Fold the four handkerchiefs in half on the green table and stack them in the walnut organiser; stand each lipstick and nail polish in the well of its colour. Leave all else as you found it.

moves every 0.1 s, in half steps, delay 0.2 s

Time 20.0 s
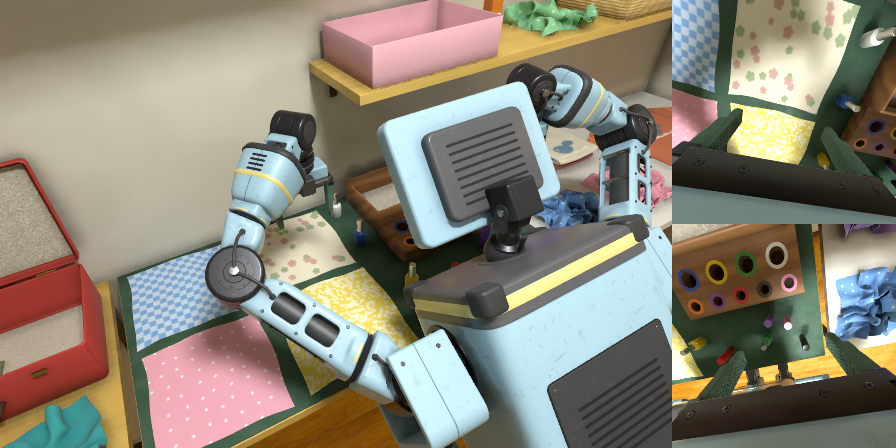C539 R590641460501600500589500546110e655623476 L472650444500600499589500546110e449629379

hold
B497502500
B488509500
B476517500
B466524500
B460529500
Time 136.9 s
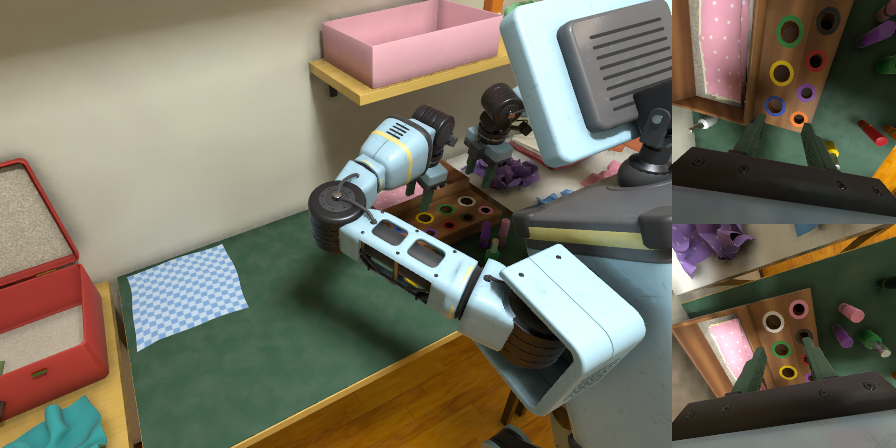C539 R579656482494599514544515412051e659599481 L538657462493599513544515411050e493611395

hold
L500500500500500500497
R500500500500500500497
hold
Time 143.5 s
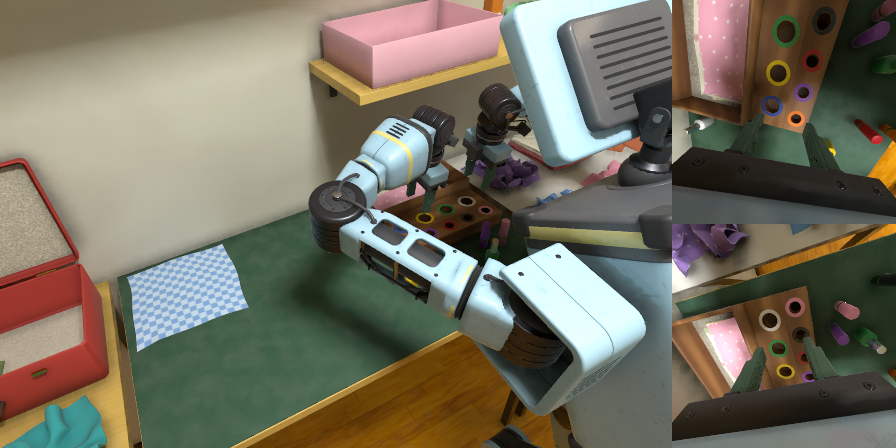C539 R578657482494599513544514411053e658600481 L538657462494599512544514411054e493611396

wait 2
B500502500
B500504500
B500507500
B500509500
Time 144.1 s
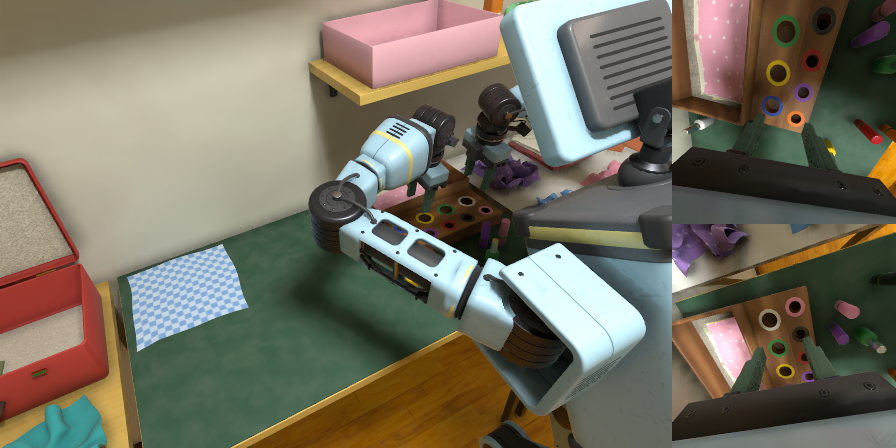C539 R578657481494599513544514411053e657600481 L538657462494599512544514411052e492611396

B500510500
B500512500
B500515500
B500517500
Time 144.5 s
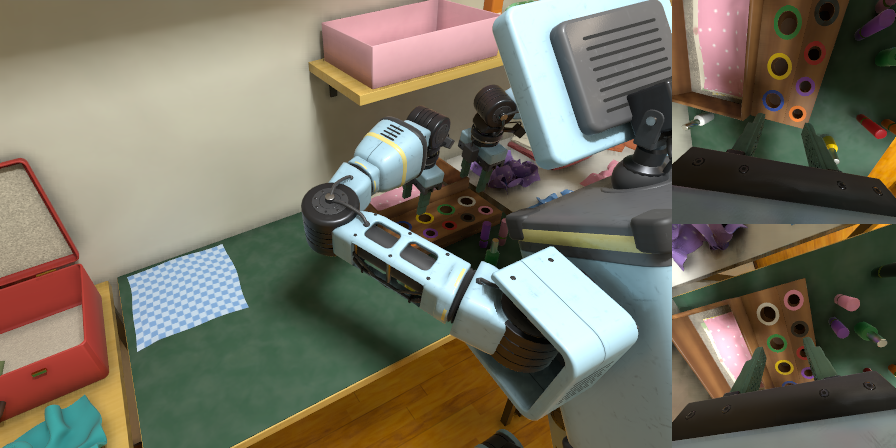C539 R574657480494599513544514411053e653600479 L534657460494599512544514411052e488611394

B500519501
B500520501
B501522500
B501524500
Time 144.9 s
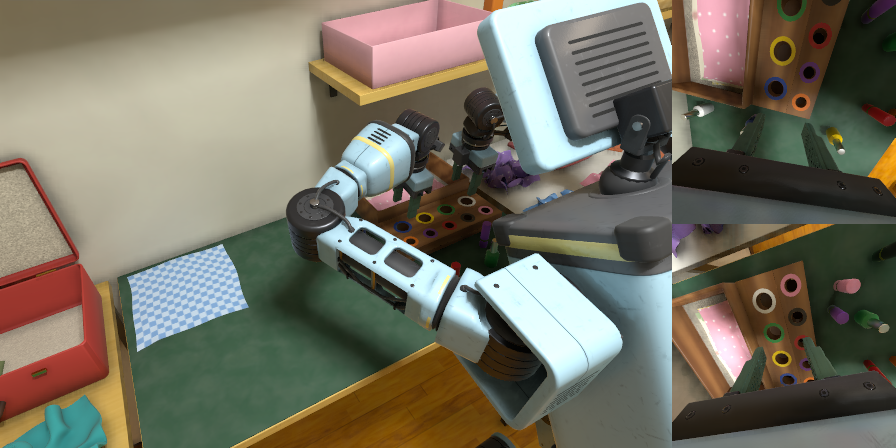C539 R567657476494599513544514411053e646600475 L527657456494599512544514411052e481611390

B500526500
B500527500
B500529500
B500530501
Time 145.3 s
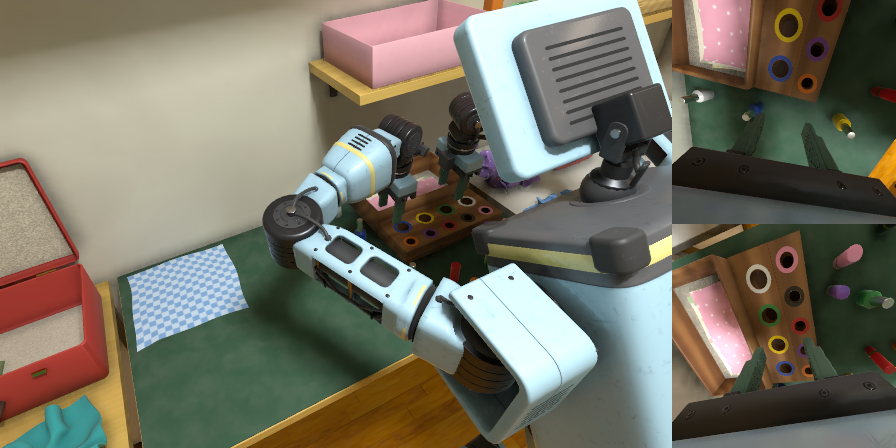C539 R557657472494599513544514411053e636600471 L518657452494599512544514411052e471611385

B500532501
B501533501
B501535500
B500535500
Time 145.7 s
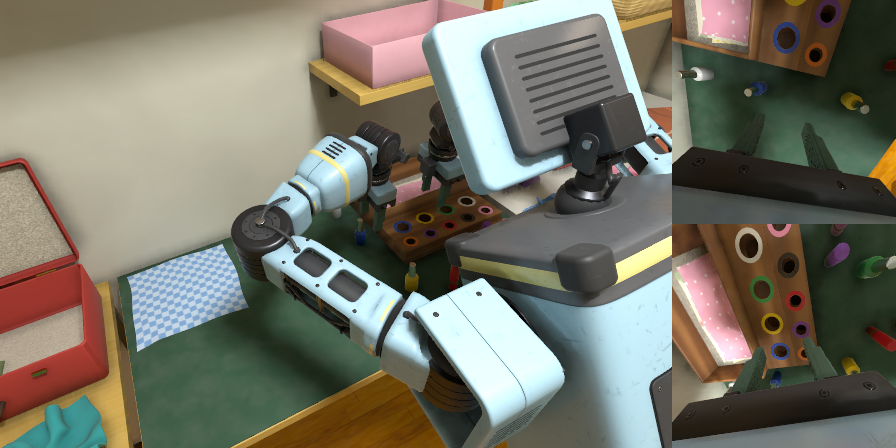C539 R547657466494599513544514411053e627600466 L507657446494599512544514411052e462611380

B500536500
B500537501
B500539501
B501539500
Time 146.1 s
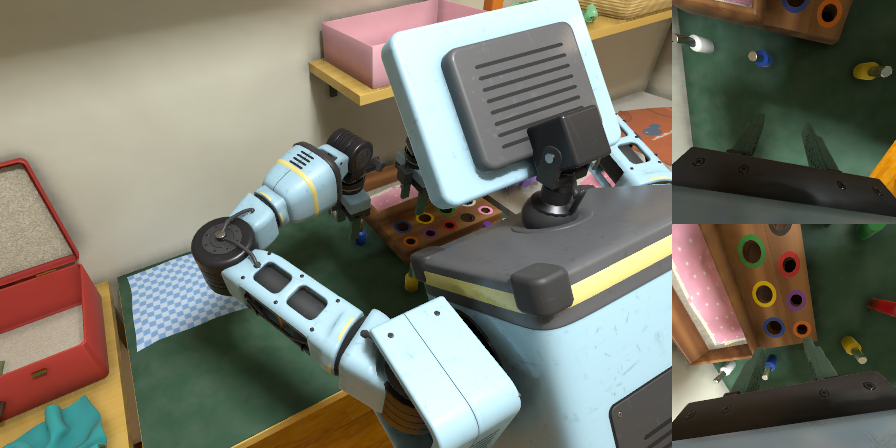C539 R531657459494599513544514412053e609600458 L492657439494599512544514411052e445611372

B501540500
B500540501
B500540501
B500540500
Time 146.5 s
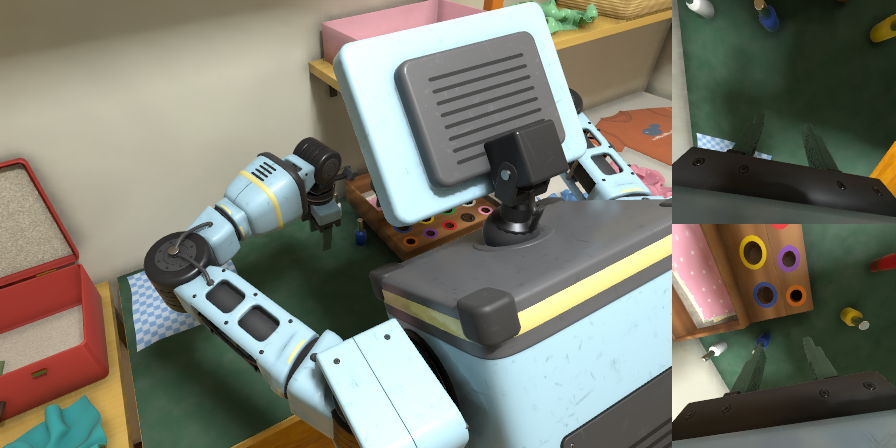C539 R516657451494599513545514412053e594600450 L476657431494599512544514412052e429611364

B501541500
B501541501
B500541501
B500541500
